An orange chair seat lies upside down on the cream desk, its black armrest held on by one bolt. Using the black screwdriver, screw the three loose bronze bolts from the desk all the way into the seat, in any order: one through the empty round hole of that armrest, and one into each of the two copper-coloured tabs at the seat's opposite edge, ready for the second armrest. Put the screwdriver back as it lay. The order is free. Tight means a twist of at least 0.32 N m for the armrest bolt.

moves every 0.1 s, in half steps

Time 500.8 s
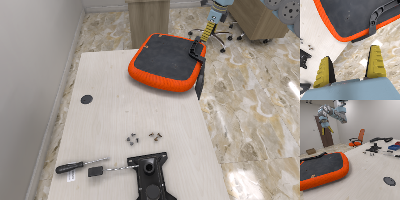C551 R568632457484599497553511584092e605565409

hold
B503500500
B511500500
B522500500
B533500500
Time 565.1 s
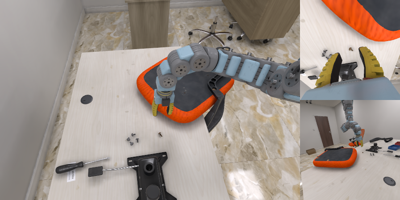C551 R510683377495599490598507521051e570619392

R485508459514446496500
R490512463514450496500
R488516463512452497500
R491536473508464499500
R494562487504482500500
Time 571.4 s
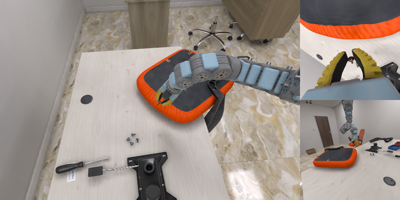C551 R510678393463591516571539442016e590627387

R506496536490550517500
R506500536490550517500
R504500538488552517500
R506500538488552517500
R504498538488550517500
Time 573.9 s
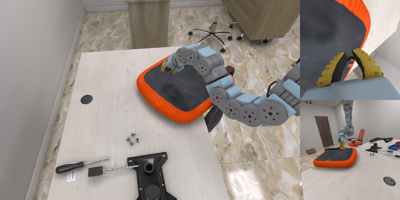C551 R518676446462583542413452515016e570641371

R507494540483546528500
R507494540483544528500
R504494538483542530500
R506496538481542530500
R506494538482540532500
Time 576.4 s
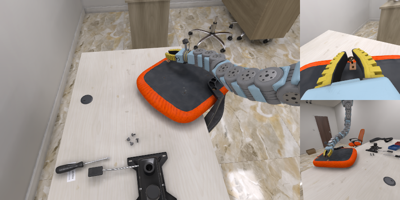C551 R524682489429534561565498576016e581641396

hold
hold
R498512498
R498522496
R500522496
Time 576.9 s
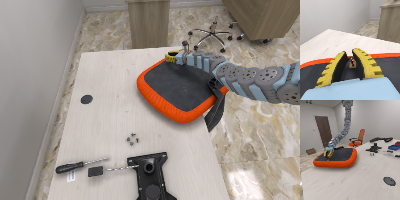C551 R524685488429534561565498576016e582642397

R500516498
hold
hold
hold
hold
R500500502
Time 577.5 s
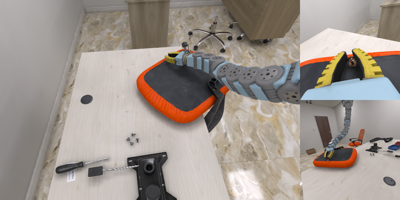C551 R524686488429534561565498576016e583642397

R500502502
hold
R500504500
R500504500
R500504500
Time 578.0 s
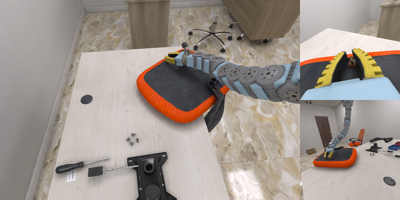C551 R524687489429534561565498576016e584642398

hold
R500500500
hold
hold
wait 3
R500500502500500500517
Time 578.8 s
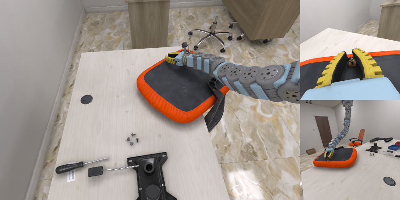C551 R524687489429534561565498576016e584642398

hold
R500500500
hold
hold
hold
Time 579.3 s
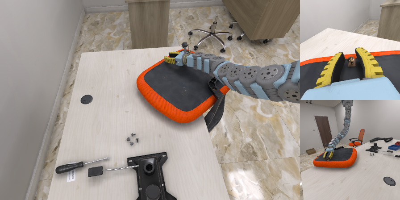C551 R524687489429534561565498576033e584642398

R500478500
R498454500500500500533
R496438500502500498500
R494436497501498492500
R481454490505492475500
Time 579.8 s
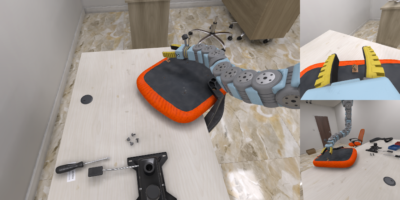C551 R523674488429538560563494578066e576637394

R466476486510484461500
R462482484511482452500
R460486480510480450500
R459486479512478450500
R461488478512476450500
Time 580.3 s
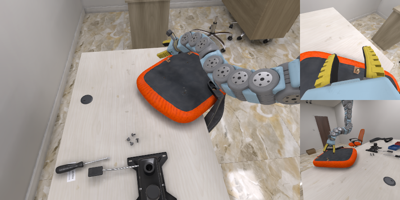C551 R512670482441561552536462585066e564628392

R457486479515474452500
R457484479515472454500
R457484477513470458500
R457482479516468460500
R457486477516466462500
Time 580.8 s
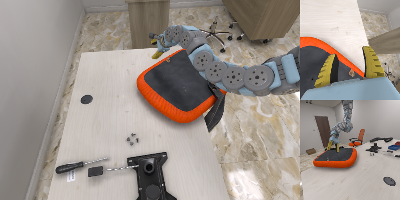C551 R500666476455576547490443582066e552621392

R457484477516462464500
R455480479518460468500
R453484475519458472500
R453486473519456476500
R455482477520454478500
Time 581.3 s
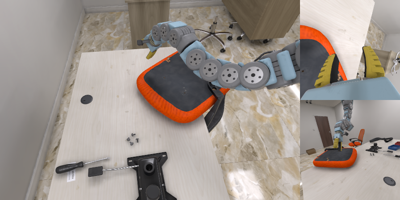C551 R488661469459579545445439557066e544616391

R455484475520454478500
R453484475522454479500
R453484475522454481500
R455484475520454482500
R455482477520454482500
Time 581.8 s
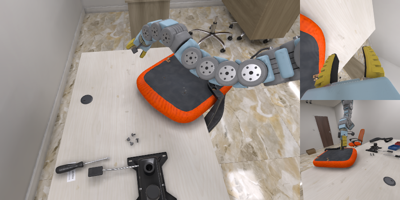C551 R476657463455579542419445518066e539613390

R453480477522454481500e486472504
R453480477522454481500
R455484475518452482500
R457486473516452484500
R455482475516452484500
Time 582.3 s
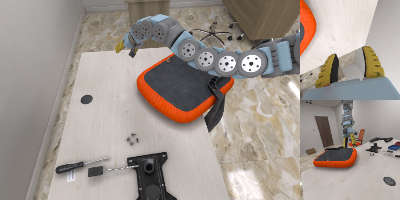C551 R463652456452579537413461469066e535606392

R453482475516450484500e499456540
R455482477514450484500e495454547
R461484476512450483500e482462540
R455482475510450481500e470462536
R457482479510450481500e462458539
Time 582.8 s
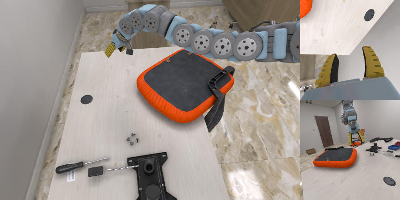C551 R450648449451584525434483427066e530595402

R457484477510450481500e458448537
R461486476508454481500e455440531
R463482480508460483500e452434524
R474488483506468485500e458432519
R483490488503478490500
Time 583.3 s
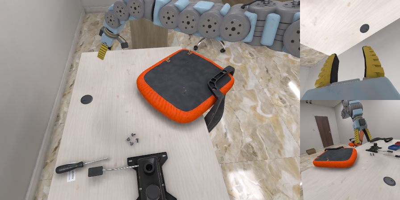C551 R440644444458590513469499405066e518579410

R492494497501490494500
hold
hold
hold
R500500498
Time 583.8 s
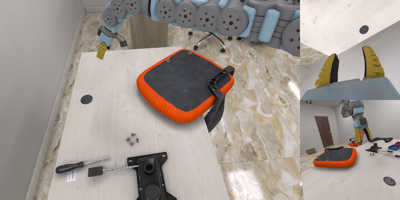C551 R439643443459591512472500404066e516574410

hold
B500500503
B500500512
B500500525
B500500538
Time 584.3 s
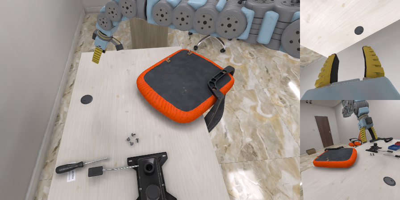C551 R433643433459591509477500403066e512574406

B500500550
B500500560
B500500566
B500500570
B500500572
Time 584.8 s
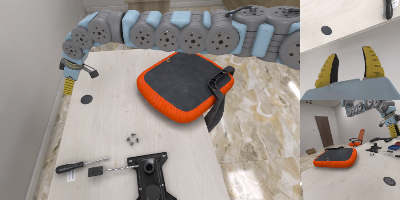C551 R411643380458591499502500400066e495574376

B500500570
B500500565
B500500559
B500500550
B500500538
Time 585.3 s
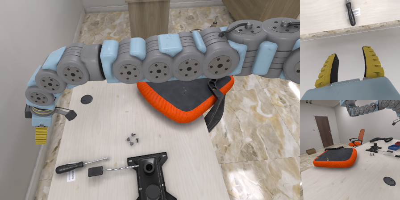C551 R402643329459591490524500403066e485574342

B499500524
B500500511
hold
hold
hold
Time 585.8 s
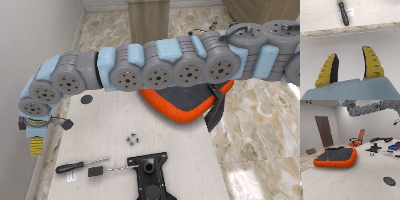C551 R402643322459591489527500404066e485574335

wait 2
R500502500
R500508500e500508500
R500518500e500520500
R502530500e500530500
R500538500e500534498
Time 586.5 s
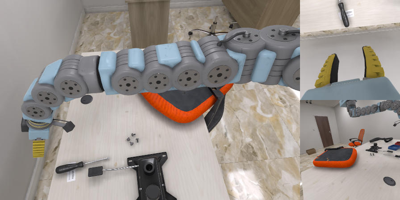C551 R402647322459591488527500404066e485578335

R500542500e498534500
R500542498e500538500
R502542502e500542502
R500540500e500542500
R500538500e500540500
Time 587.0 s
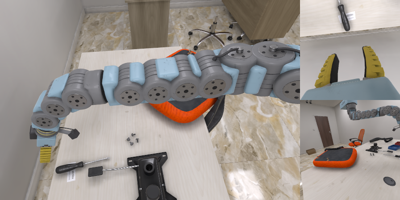C551 R402659322459591488527500404066e484589335

R500542498e500542500
R500546502e500544500
R500540500e500542500
R500538500e500540500
R500538500e500538500
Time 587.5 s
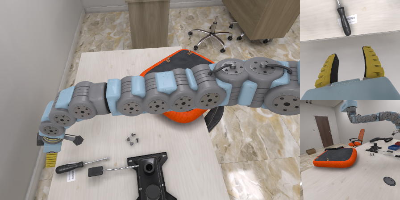C551 R402671322459591488527500404066e484601335

R500540500e500538500
R500540500e500540500
R500538500e500540500
R500540500e500542500
R500540500e500540500
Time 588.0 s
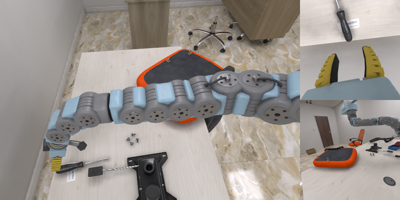C551 R402682322459591488527500404066e484612335

R500538500e500538500
R500538500e500538502
R500538500e502540502
R502532500e502540502
R500520500e502528502
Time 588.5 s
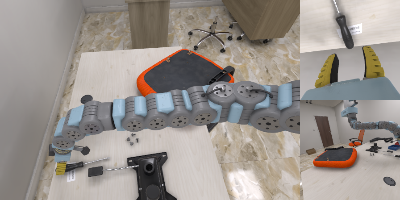C551 R402692322459591488527500404066e485623335

R498510500
hold
hold
hold
hold
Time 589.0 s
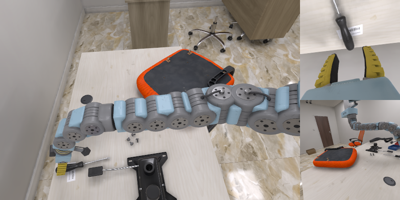C551 R402693322459591488527500404066e485624335

R502524500500500500490
R504546502
R506552499
R504546500
R500536500
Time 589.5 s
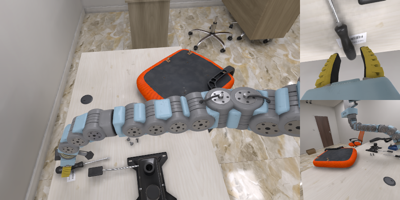C551 R403704322460591488527499404057e484629334

R500528500
R498524500
R498524500
R500514500
hold
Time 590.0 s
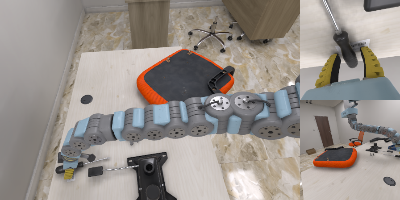C551 R403710322460591488527499404057e484633332

hold
hold
R500500500500500500460
R500500500500500500460
R498500500500500500460
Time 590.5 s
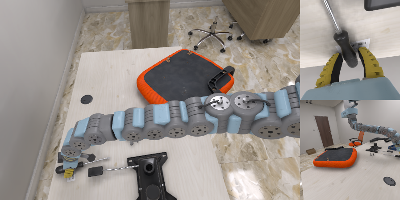C551 R403710322460591488527500404037e484633332

R498500500500500500460
R500500500500500500490
R502502500500500500490
R502502498500500500490
R502502498500500500490
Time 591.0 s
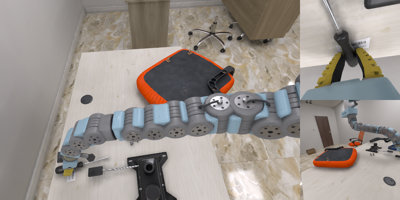C551 R403709322459591488527500404031e484633332

R502502500500500500490
R502502500500500500490
R502504500500500500490
R502504500500500500490
R502504500500500500490
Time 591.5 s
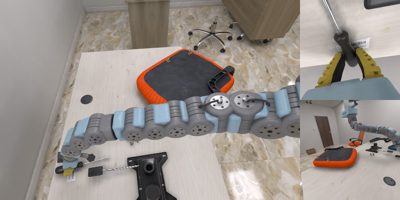C551 R403709322459590488527500404030e484633332

hold
hold
R502472500
R502440500e504460514
R498428502500500498500e503454512
R498440498500500498500e499462510
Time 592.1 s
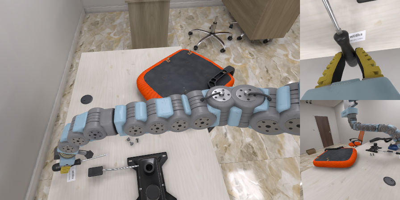C551 R403699322459590489527500404030e485627335

R502468500
hold
hold
hold
hold
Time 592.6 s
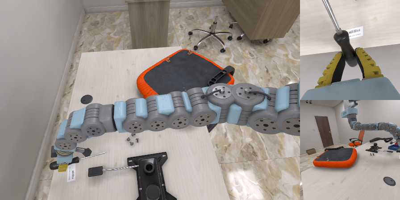C551 R403695322459591489527500404030e485625335

hold
R500498500
R500492500e502492500
R500484500e500484500
R500474502e500476500
R500466500e500466500
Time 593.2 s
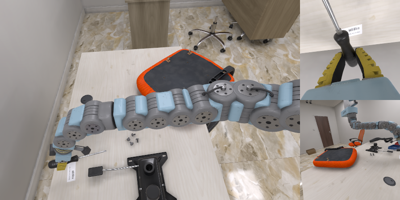C551 R403691322459591489527500404030e485621335

R500462500e500460500
R500456500e500458500
R500446500e502454500
R500448500e500454500
R500454498e500454500
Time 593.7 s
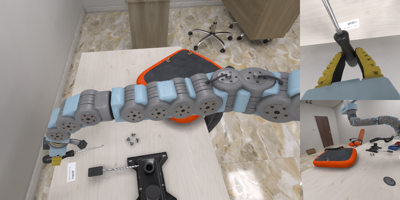C551 R403678322460591489527500404030e485609336

R500458498e500458498
R500458500e500458500
R500454500e500454500
R500454498e500454500
R500458500e500458498
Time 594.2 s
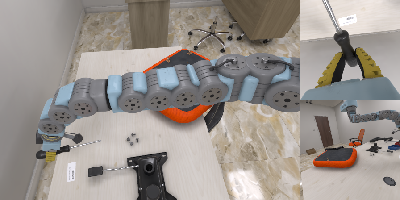C551 R403665322459591489527500404030e485597336

R500460500e500458498
R498456500e500456500
R500462500e500462500
R500462500e500462500
R500464500e500464498
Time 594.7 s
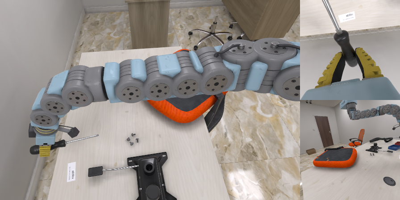C551 R403654322459591489527500404030e485586336

R500460500e500462498
R500458500e500458500
R500456500e500456500
R500458500e500458500
R500460500e500458500
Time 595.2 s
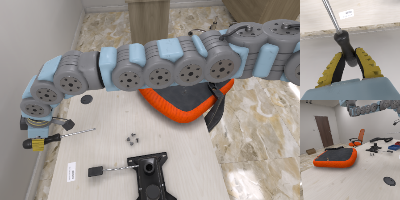C551 R403644322459591489527500404030e485574336

R500458500e500458500
R500454500e500456500
R500454500e500454500
R500456500e500456500
R500458500e500456498
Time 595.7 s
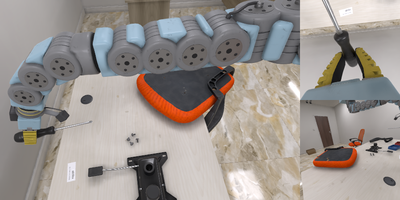C551 R403631322459591489527500404030e485562336

R500460500e500458498
R500466500e500460498
R500474500e500470498
R500482500e498482500
hold
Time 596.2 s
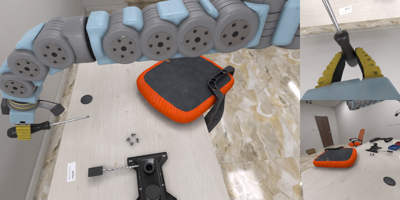C551 R403623322459591489527500404030e485553335

R500496502
hold
hold
hold
B499500501
B491498506
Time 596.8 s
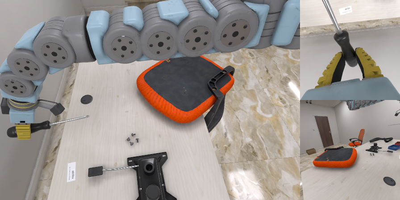C551 R403623322459591489527500404030e485553335

B477495516
R504502500 B462493527
B452492534
B446491538
B446492538
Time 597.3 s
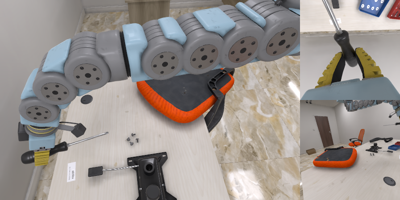C551 R425623300461591485537500407030e506553322

B450495535
B460498529
B473499520
B488500509
hold
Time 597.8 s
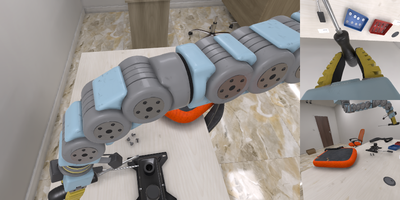C551 R448623280462591481545500411030e526553309

hold
hold
hold
hold
hold
